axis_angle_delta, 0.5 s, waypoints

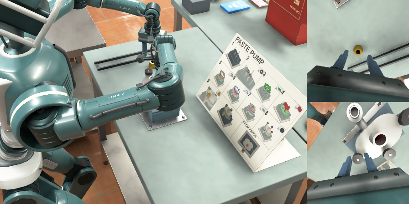R 465 -19 132, 0 0 -100, 53 85 0, 38. L 559 300 64, 0 -1 -100, -76 65 -1, 57. Base. Camera 26 -965 1044, 29 68 -68, 92 -39 0

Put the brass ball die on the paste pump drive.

right position: 0.0 -0.2 1.6; rotation: 0.05 -0.04 -1.00 0.6; gripper: 4.6
left position: 0.0 0.0 -1.4; rotation: 0.26 0.61 0.75 0.4
base: 0.0 0.0 0.0
